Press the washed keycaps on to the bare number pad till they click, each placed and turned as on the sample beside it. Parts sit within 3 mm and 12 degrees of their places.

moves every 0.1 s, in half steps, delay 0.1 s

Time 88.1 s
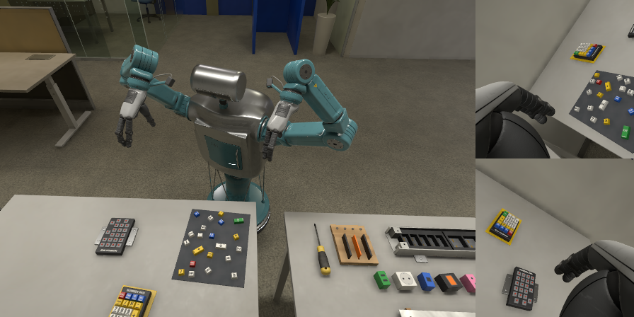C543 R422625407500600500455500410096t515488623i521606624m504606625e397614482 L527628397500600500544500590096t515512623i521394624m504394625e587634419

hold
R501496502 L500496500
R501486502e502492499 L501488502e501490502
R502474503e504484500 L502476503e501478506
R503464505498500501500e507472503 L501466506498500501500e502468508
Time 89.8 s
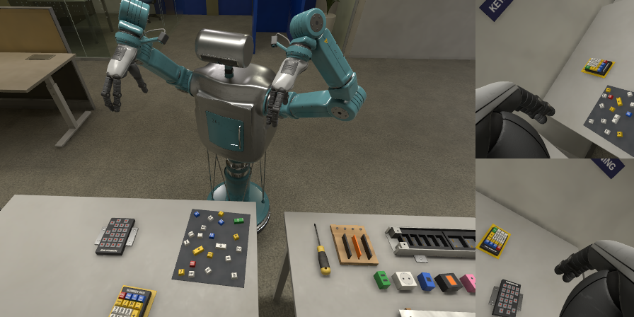C543 R422593408500600499455499411096t515488623i521606624m504606625e407588484 L528597398499600500544501590096t515512623i521394624m504394625e585606423

R499458498e515460505 L500456500e496458505
R499464498e510462505 L500462500e500462504
R502462499e511462503 L499462498e500462504
R500460500e511462503 L499460498e498460504
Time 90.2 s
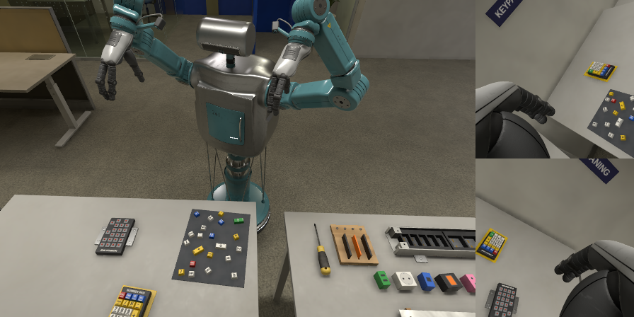C543 R422585408500600499455499410096t515488623i521606624m504606625e410579485 L528588398499600500544501590096t515512623i521394624m504394625e585597424

R499460498e514460503 L499460498e498460504
R498460497e514460503 L499460498e498462504
R499464498e510462501 L499464498e498462504
R499470498e504466502 L499470498e502466503
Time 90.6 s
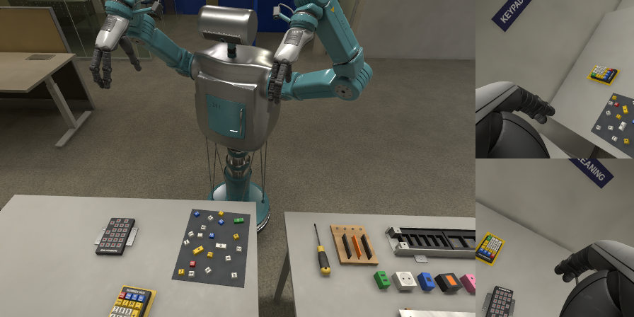C543 R422576408500600500455499411096t515488623i521606624m504606625e413571486 L528579398499600500544501590096t515512623i521394624m504394625e584588424

R499480498500500500500e499474503 L499480498502500499500e504474502
R499492498e497486499 L499490498e504486500
hold
hold
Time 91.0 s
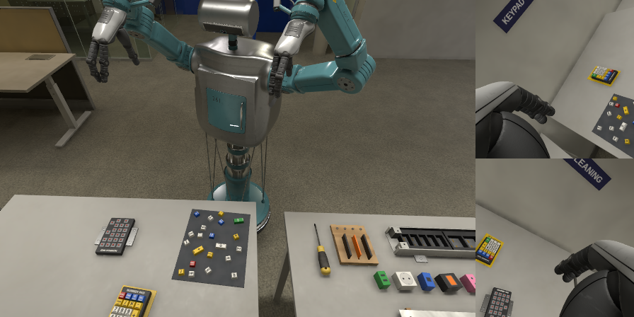C543 R422573407500600500455500410096t515488623i521606624m504606625e413565486 L527576397500600500544500590096t515512623i521394624m504394625e584583425

R500498500
hold
L500498500
B501500504
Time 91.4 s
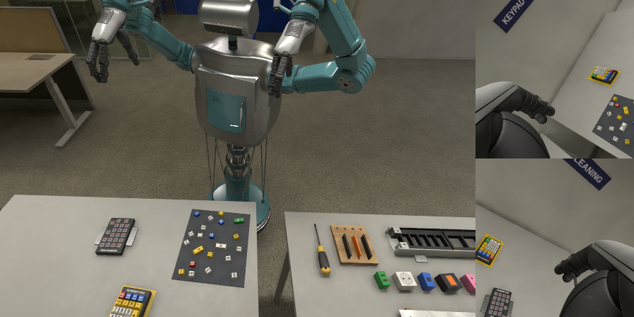C543 R422573407500600500455500411096t515488623i521606624m504606625e413566486 L527576397500600500544500590096t515512623i521394624m504394625e584583425

B503500512
B505499523
B508499534
B510499544
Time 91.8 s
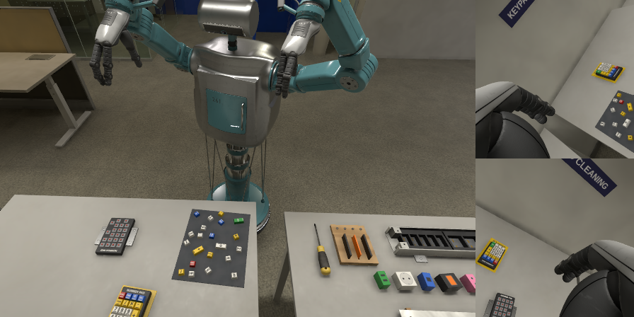C543 R426573402500600500460500408096t515488623i521606624m504606625e413565482 L533576397500600500540500592096t515512623i521394624m504394625e587583427

B513499553
B514499561
B516499568
B517499572
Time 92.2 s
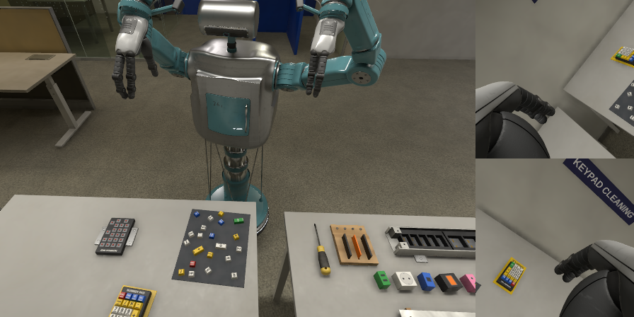C543 R445573386500600500476500403096t515488623i521606624m504606625e418565464 L550576399500600500524500597096t515512623i521394624m504394625e598583437

B518499575
B518499577
B518498578
B517498576
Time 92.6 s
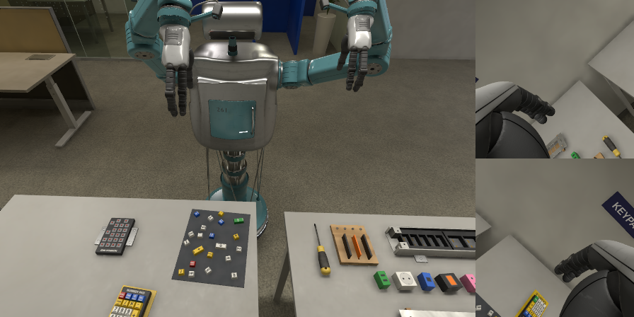C543 R474573370500600500499500400096t515488623i521606624m504606625e430565440 L574576407500600500501500600096t515512623i521394624m504394625e611583455

B516499573
B516499568
B515499562
B513499554
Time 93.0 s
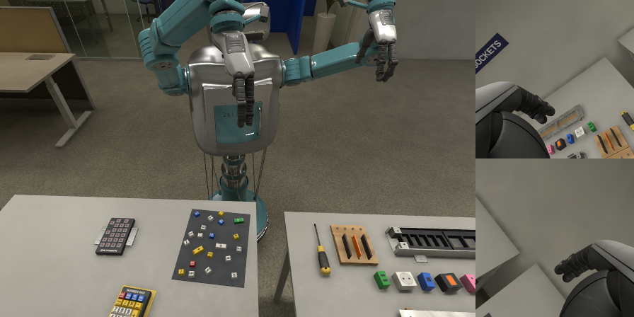C543 R504573362500600500521500402096t515488623i521606624m504606625e446565420 L593576420499600500479500598096t515512623i521394624m504394625e620583475

B510499545
B508499536
B506500526
B503500515
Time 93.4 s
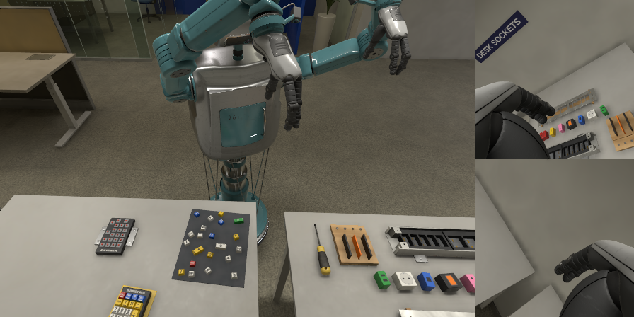C543 R524573360500600500534500406096t515488623i521606624m504606625e461565408 L604576430500600500466500594096t515512623i521394624m504394625e623583490

hold
hold
hold
hold
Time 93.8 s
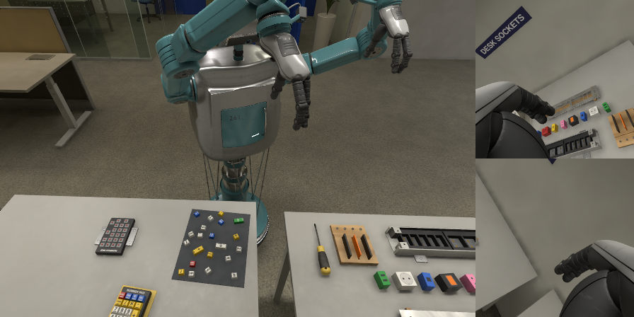C543 R525573360500600499535499406096t515488623i521606624m504606625e461565408 L604576431500600500465500594096t515512623i521394624m504394625e623583491

hold
hold
hold
hold
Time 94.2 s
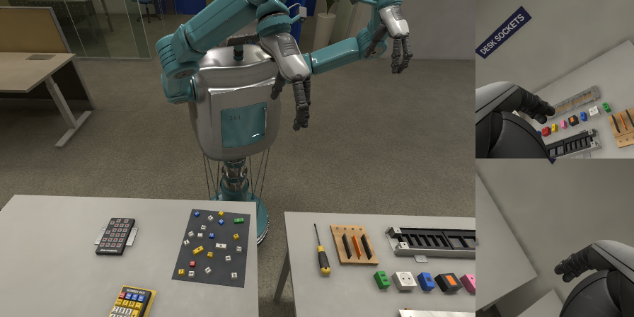C543 R525573360500600500535500406096t515488623i521606624m504606625e461565408 L605576431500600500465500594096t515512623i521394624m504394625e623583491

Ri498500500m500487500
Ri496500500m500461491
Ri495500500m501444468
Rm502455454
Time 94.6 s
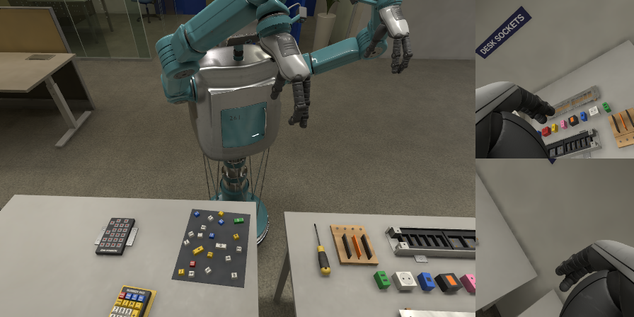C543 R525573360500600500535500406088t515488623i518605624m504577620e461565408 L605576431500600500465500594096t515512623i521394624m504394625e623583491

Ri498500500m502479461
hold
hold
hold
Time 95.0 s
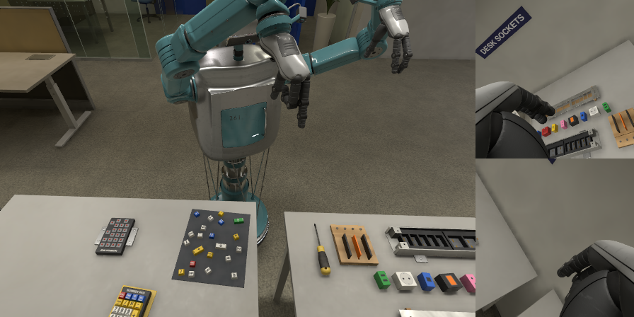C543 R525573360500600500535500406072t515488623i516605624m506544575e461565408 L605576431500600500465500594096t515512623i521394624m504394625e623583491

hold
R504504502502500499500
R512510504506498494500
R521516508510496489500
R531524512516494483500
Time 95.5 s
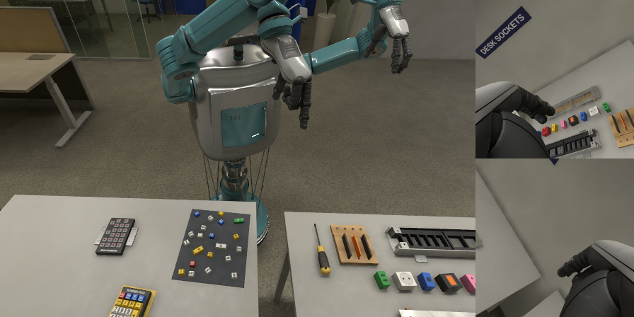C543 R527574361503600502536501407072t515488623i516606624m506544575e461566407 L605576431500600500465500594096t515512623i521394624m504394625e623583491

R539528518522492479500e496516486
R547532527529492475500e495518484
R552534536534494472500e495524480
R557534543541494468500e494532475
